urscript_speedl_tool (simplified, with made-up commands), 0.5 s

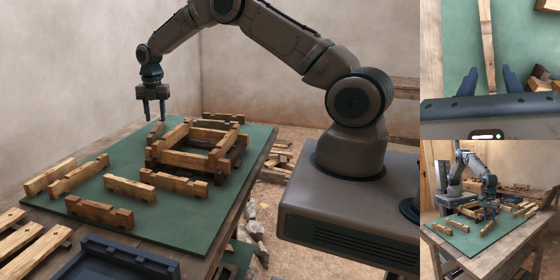R -204 338 990, 0 100 -1, 100 -1 -8, 44. Base. Camera 423, -1 40 92, 100 2 0

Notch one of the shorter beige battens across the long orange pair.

speedl(in_tool([0.001, -0.005, 0.028, 0.00, 0.00, 0.00]), a=5)
rq_move(154)
set_base([0.000, 0.000, 0.000])
